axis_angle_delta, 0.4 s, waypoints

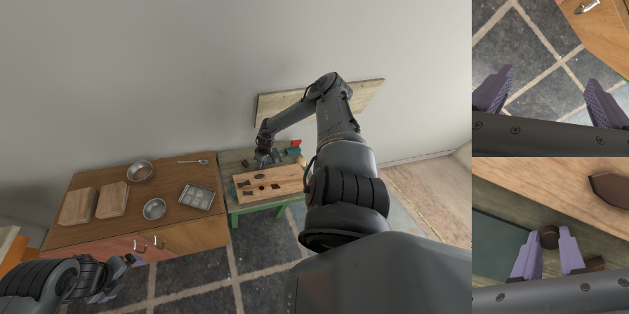R 216 -645 26, 0 0 -100, 43 90 0, 25. L 520 18 177, 3 -6 -100, -32 -95 4, 94. Base. Head -72 53. Camera 183 -71 829, 19 -58 -80, -95 -31 0

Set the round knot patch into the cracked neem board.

right position: -0.2 0.8 4.7; rotation: 0.95 0.30 -0.04 0.4; gripper: 0.0
left position: 0.0 0.0 0.0
base: 0.0 0.0 0.0
head: 0.1 -0.1
